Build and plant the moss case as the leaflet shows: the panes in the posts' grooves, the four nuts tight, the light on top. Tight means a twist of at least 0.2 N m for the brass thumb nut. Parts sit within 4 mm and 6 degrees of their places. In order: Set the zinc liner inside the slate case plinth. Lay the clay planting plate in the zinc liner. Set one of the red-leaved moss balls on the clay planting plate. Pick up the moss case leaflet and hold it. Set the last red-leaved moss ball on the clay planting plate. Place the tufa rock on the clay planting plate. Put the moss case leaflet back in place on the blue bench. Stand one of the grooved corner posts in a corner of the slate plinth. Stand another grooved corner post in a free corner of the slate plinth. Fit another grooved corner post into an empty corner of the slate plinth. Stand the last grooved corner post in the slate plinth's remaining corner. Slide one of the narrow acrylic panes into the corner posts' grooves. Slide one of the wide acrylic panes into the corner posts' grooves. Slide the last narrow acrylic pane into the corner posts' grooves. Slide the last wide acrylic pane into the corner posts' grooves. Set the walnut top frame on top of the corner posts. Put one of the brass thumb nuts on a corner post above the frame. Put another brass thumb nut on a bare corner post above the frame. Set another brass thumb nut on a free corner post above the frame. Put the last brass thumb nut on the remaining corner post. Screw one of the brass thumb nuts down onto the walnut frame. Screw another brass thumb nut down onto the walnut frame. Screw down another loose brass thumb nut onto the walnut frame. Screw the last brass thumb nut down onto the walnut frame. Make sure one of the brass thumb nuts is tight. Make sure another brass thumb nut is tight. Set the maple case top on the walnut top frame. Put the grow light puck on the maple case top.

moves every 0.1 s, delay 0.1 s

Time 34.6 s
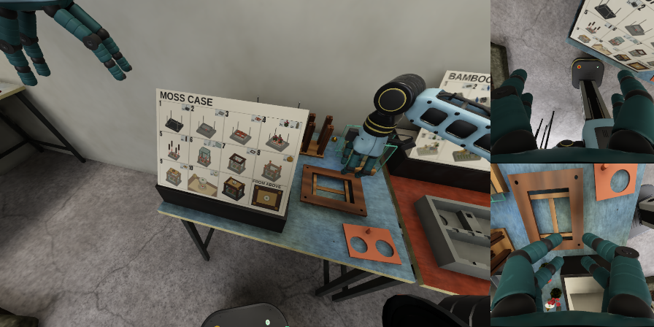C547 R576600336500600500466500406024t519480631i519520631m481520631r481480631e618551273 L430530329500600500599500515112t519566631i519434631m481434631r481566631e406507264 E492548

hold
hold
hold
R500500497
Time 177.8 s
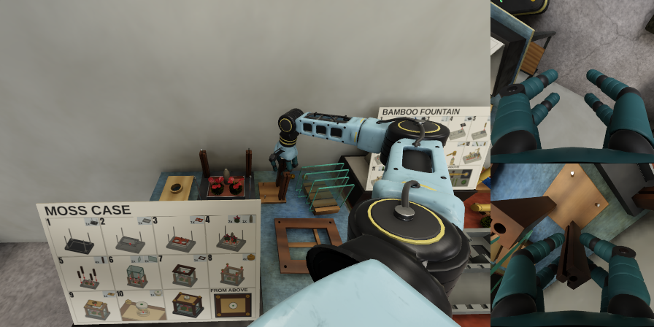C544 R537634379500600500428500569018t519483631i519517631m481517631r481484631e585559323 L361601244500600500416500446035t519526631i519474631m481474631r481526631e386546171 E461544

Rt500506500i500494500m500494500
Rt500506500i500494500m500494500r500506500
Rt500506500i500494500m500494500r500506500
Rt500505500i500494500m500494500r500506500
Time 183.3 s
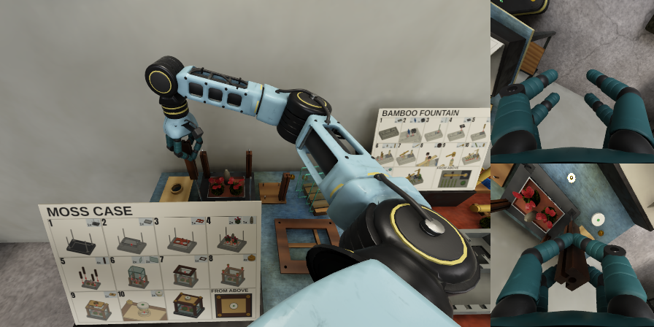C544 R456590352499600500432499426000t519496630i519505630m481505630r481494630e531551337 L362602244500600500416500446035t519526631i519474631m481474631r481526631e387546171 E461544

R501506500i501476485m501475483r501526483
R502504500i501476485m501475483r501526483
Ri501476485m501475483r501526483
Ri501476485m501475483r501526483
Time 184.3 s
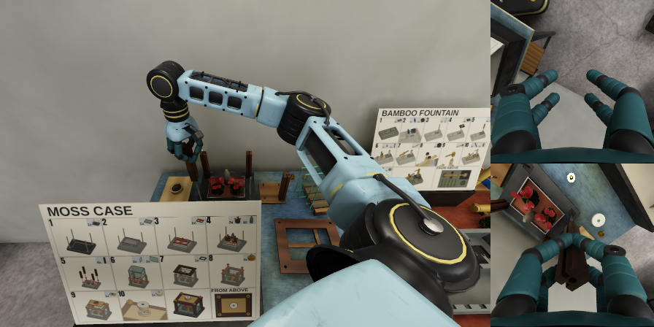C544 R456592353499600500432499426000t519496630i519505630m481505630r481494630e531552337 L361602244500600500416500446035t519526631i519474631m481474631r481526631e387546171 E461544

Ri501477485m501475483r501526483
R502500499i501477485m501475483r501526483
R505500496i501477486m501475483r501526483
R506500496i501477486m501475483r501526483
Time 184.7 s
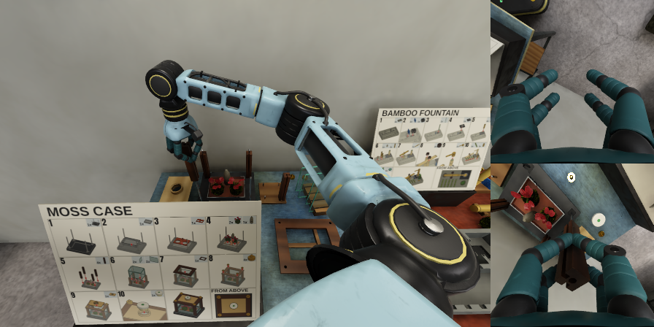C544 R456592353499600500432499426000t519495630i519505630m481505630r481494630e530552337 L361602244500600500416500446035t519526631i519474631m481474631r481526631e387546171 E461544

Ri501477486m501475483r501526483
R501501500t499513493i501477485m501475483r501526483
R498501503i501477485m501475483r501526483
R497500503i501477486m501475484r501526483
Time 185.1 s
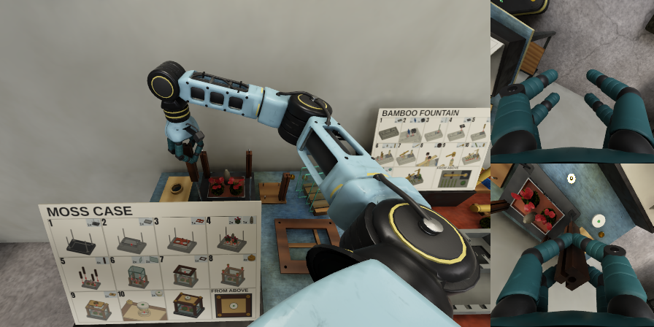C544 R457593352499600500432499426000t519495630i519505630m481505630r481494630e532552337 L361602244500600500416500446035t519526631i519474631m481474631r481526631e387546171 E461544

Rt498513493i501477485m501475483r501526483
R500500500i502477485m501475483r501526483
R502501498i502477485m501475483r501526483
R503501498i502477486m502475483r501526483
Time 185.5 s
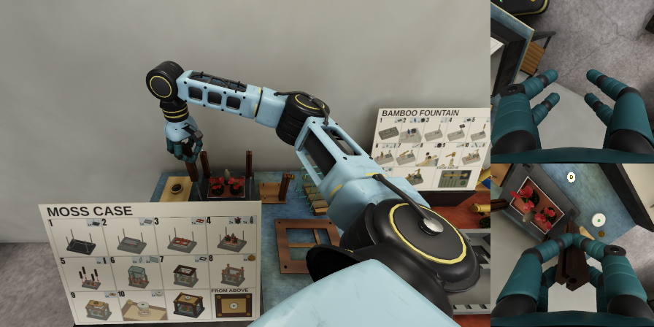C544 R456593353499600500432499426000t519496630i519505630m481505630r481494630e530552337 L362602244500600500416500446035t519526631i519474631m481474631r481526631e387546171 E461544

Ri502477486m502475483r502526483
Ri502477486m502475483r502526483
Ri502477485m502475483r502526482
Ri502477485m502475483r502526482
Ri502477486m502475483r502526483
Ri502477486m502475483r502526483
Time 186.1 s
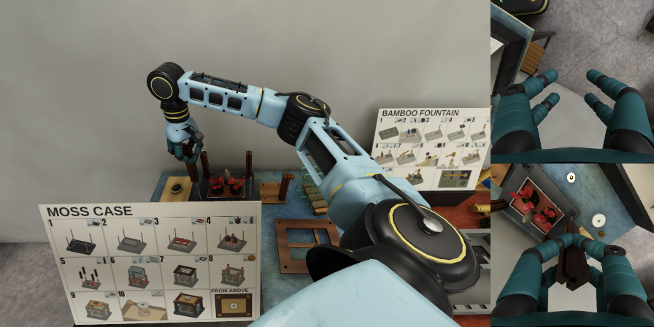C544 R456593352499600500432499426000t519496630i519505630m481505630r481494630e531553337 L362602244500600500416500446035t519526631i519474631m481474631r481526631e387546171 E461544

Ri502477486m502475483r502526483
R502500500i502477486m502474483r502526483
Ri502477486m502474483r502526483
Ri502477486m502474483r502526483
R502499500i502477486m502474483r502526483
Ri502477486m502474483r502526483
Ri502477486m502474483r502526483
Ri502477486m502474483r502526483
R502504500i502477486m502474483r502526483
R502515500i502477486m502474483r502526483
R501528499i502477486m502474483r502526483
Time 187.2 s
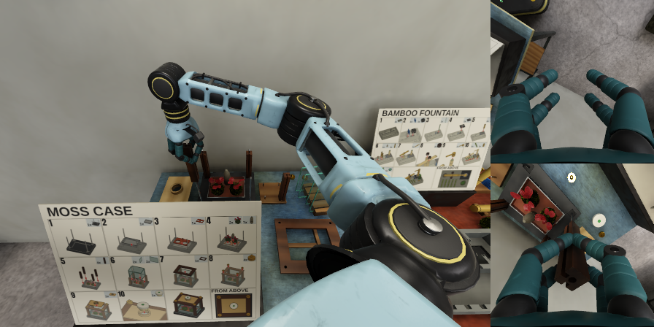C544 R457594352499600500432499426000t519496630i519505630m481505630r481494630e531553337 L362602244500600500416500446035t519526631i519474631m481474631r481526631e387546171 E461544

R501542499i502477486m502474483r502526483e503516500
R501553499i502477486m502474483r502526483e502519500
R502559500i502477486m502474483r502526483e503522499
R502560500i502477486m502474483r502526483e499523499
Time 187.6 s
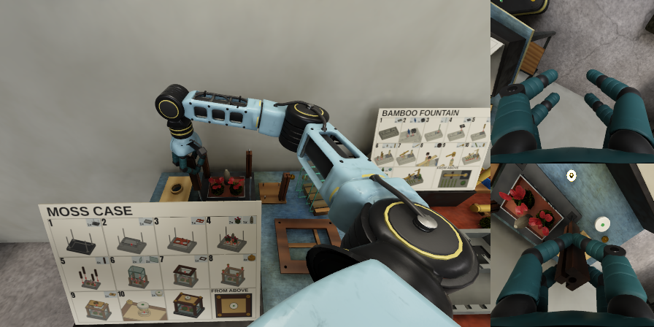C544 R456607352499600500432499426000t519496630i519505630m481505630r481494630e532557337 L361602244500600500416500446035t519526631i519474631m481474631r481526631e387545171 E461544

R501557499i502477486m502474483r502526483
R501550499i502477486m502474483r502526483
R501538499i502477485m502474482r502526482
R502527499i502477485m502474482r502526482
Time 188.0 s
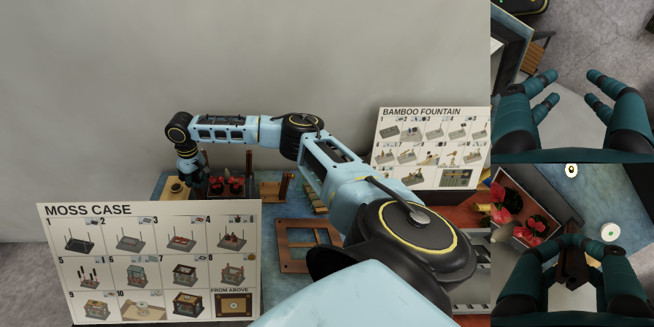C544 R457625352499600500432499426000t519496630i519505630m481505630r481494630e532563336 L361601244500600500416500446035t519526631i519474631m481474631r481526631e387545171 E461544

R502519500i502477486m502474483r502526483
R501513499i502477486m502474483r502526483
Ri502477486m502474483r502526483
R502505499i502477486m502474483r502526483
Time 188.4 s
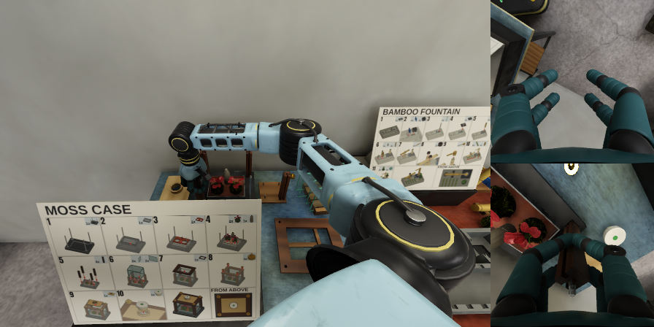C544 R456630353499600500432499426000t519496630i519505630m481505630r481494630e532567336 L361601244500600500416500446035t519526631i519474631m481474631r481526631e387546171 E461544

Ri502477486m502474483r502526483
Ri502477486m502474483r502526483
Ri502477486m502474483r502526483
Ri502477486m502474483r502526483
R502502501i502477486m502474483r502526483
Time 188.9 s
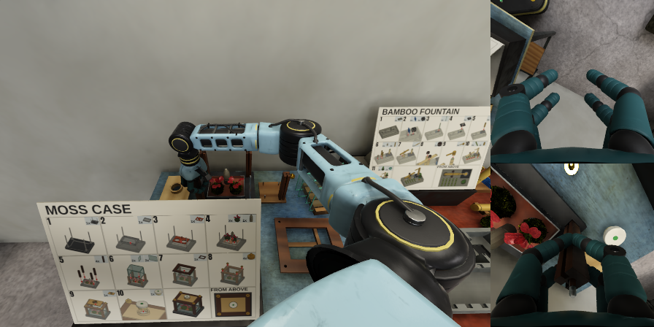C544 R456630353498600500432499427000t519496630i519505630m481505630r481494630e532567336 L361601244500600500416500446035t519526631i519474631m481474631r481526631e386545172 E461544

R503500502i502477486m502474483r502526483
R504499502i502477486m502474483r502526483
Ri502477486m502474483r502526483
R502500500i502477486m502474483r502526483
R499500497500501500500i502477485m502474482r502526482
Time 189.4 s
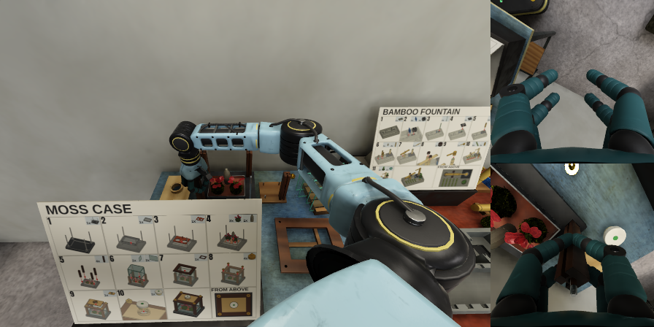C544 R457630353499600500432499426000t519496630i519505630m481505630r481494630e533567336 L361601244500600500416500446035t519526631i519474631m481474631r481526631e387545171 E461544

R498500496i502477485m502474482r502526482
Ri502477486m502474483r502526483
R501500499i502477486m502474483r502526483
R504501502i502477486m502475482r502526482
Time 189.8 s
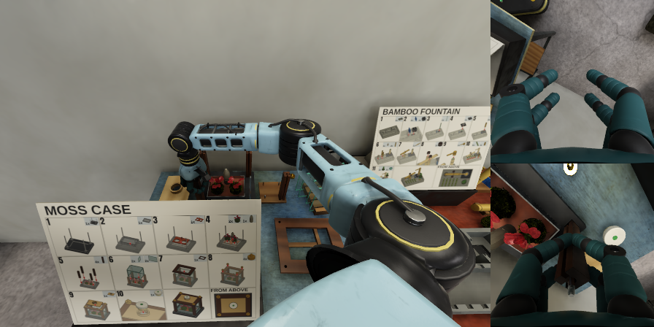C544 R456630352499600500432499427000t519495630i519505630m481505630r481494630e531567336 L361601244500600500416500446035t519526631i519474631m481474631r481526631e387545171 E461544

R505501503i502477486m502475482r502526482
Ri502477486m502474482r502526482
R502503501i502477486m502474483r502526483
R501506499t498512494i502477486m502474483r502526483
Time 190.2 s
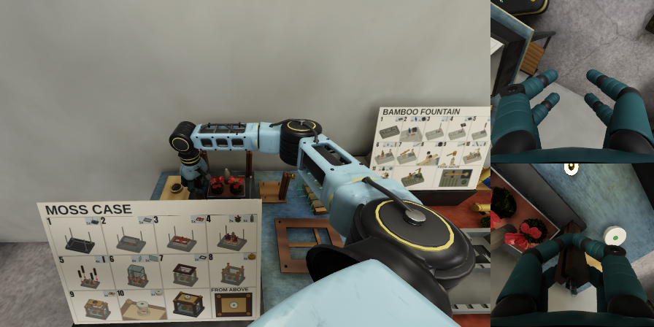C544 R457630353499600500432499427000t519496630i519505630m481506630r481494630e533567336 L362601244500600500416500446035t519526631i519474631m481474631r481526631e387545171 E461544

Ri502477486m502474483r502526483
R501506499i502477486m502474483r502526483
Ri502477486m502474483r502526483
Ri502477486m502474483r502526483
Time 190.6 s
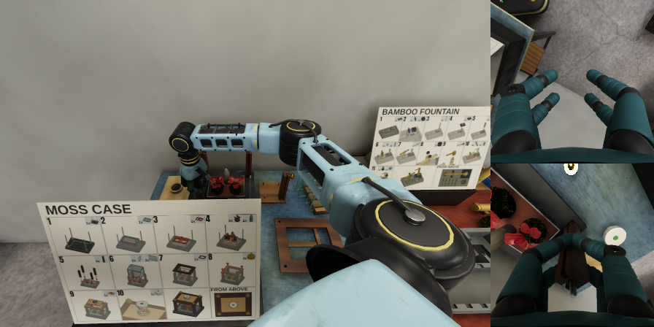C544 R456630353498600500432499427000t519496630i519505630m481505630r481494630e532567336 L361601244500600500416500446035t519526631i519474631m481474631r481526631e387545172 E461544

Ri502477486m502474483r502526483
Ri502477486m502474483r502526483
R501505500i502477486m502474483r502526483
R500501501i502477486m502474483r502526483
R499499502i502477486m502474483r502526483
R498499503i502477486m502474483r502526483
R500500502i502477486m502474483r502526483
R503500499i502477486m502474483r502526483
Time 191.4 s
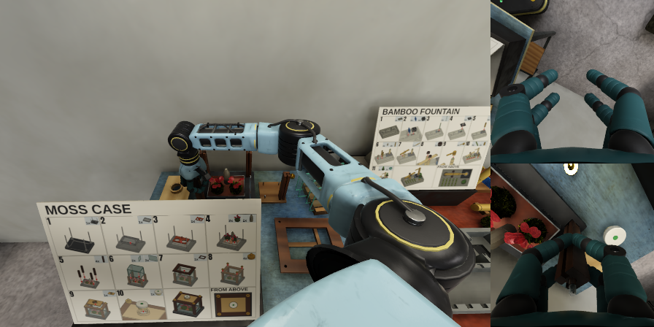C544 R456630353499600500432499427000t519495630i519505630m481505630r481494630e531567336 L361601244500600500416500446035t519526631i519474631m481474631r481526631e387545172 E461544

R505500497i502477486m502474483r502526483
R505500496i502477486m502474483r502526483
R503500498i502477486m502474483r502526483
R500500501i502477486m502474483r502526483
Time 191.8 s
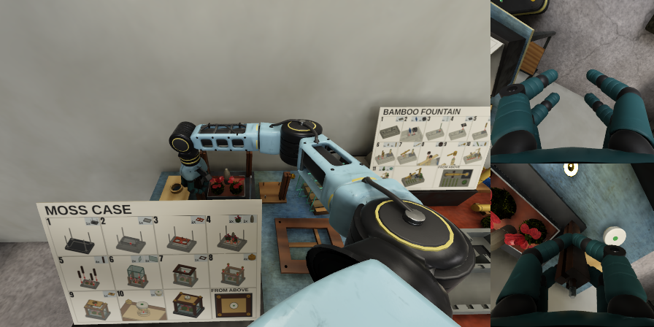C544 R457630352499600500432499427000t519496630i519505630m481506630r481494630e533567336 L362601244500600500416500446035t519526631i519474631m481474631r481526631e387545171 E461544

R498500503i502477486m502474483r502526483
R498500503i502477486m502474483r502526483
R499501502i502477486m502474483r502526483
R501504500i502477486m502474483r502526483
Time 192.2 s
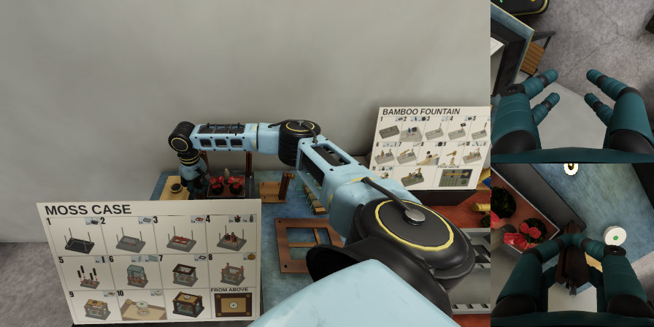C544 R456630353499600500432499427000t519495630i519505630m481505630r481494630e531567336 L361601244500600500416500446035t519526631i519474631m481474631r481526631e387545171 E461544

R502506500i502477486m502474483r502526483
Ri502477486m502474483r502526483
R502502499i502477486m502474483r502526483
Ri502477486m502474483r502526483
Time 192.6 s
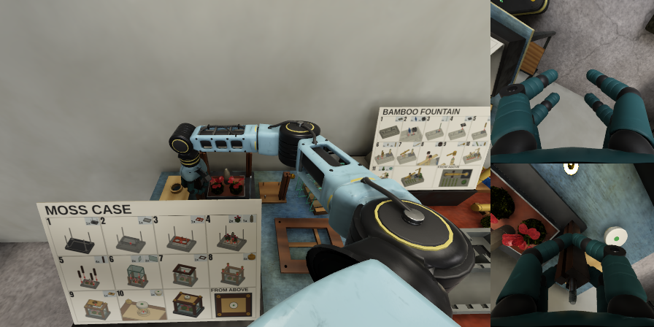C544 R457632353499600500432499427000t519496630i519505630m481505630r481494630e532568336 L361601244500600500416500446035t519526631i519474631m481474631r481526631e387545171 E461544

Ri502477486m502474483r502526483
Ri502477486m502474483r502526483
R501500500i502477486m502474483r502526483
Ri502477486m502474483r502526483
Ri502477486m502474483r502526483
Ri502477486m502474483r502526483
Ri502477486m502474483r502526483
Ri502477486m502474483r502526483
Ri500478486
Rt498511494m500475483r500525483
Ri500479486
Rt499504497i500489493m500486492r500514492
Rt500498500i500502500m500501500r500500499
Rt500495500i500506500m500504500r500496500
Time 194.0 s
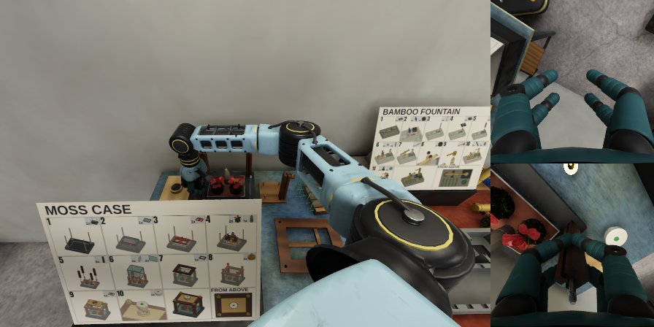C544 R457632353499600500432499427000t519494630i519506629m481506630r481494630e532568336 L361601244500600500416500446035t519526631i519474631m481474631r481526631e387545171 E461544

Rt500493500i500508500m500506500r500494500
Rt500490500i500509500m500509500r500492500
Rt500492501i500507501r500493501
Rt500496501m500505501
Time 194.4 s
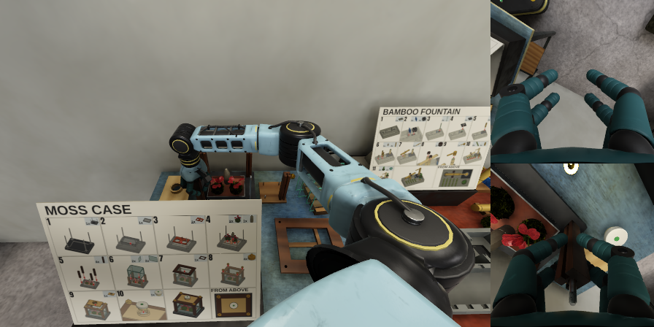C544 R457632352499600500432499427013t519485630i519514630m481513630r481487630e532568336 L362601244500600500416500446035t519526631i519474631m481474631r481526631e387545171 E461544

Rm500502501r500498501
Ri500500501
hold
Rt500501500
hold
Rm500499500
Ri500499500r500501500
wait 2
R502488500i500501500m500501500r500499500
R502476499i500501500
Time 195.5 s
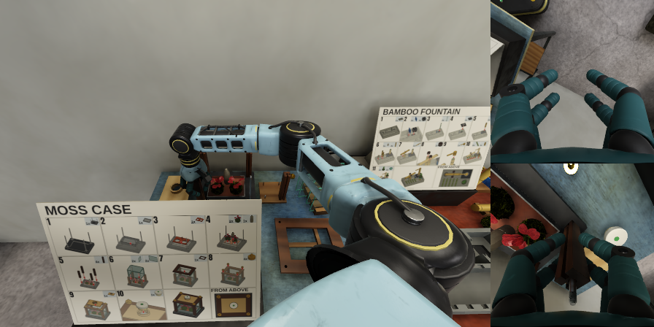C544 R457632352499600500432499427016t519484631i519516631m481516631r481484631e532568336 L362601244500600500416500446035t519526631i519474631m481474631r481526631e387545171 E461544

R501465499
R501459499
R501456500
R503454500
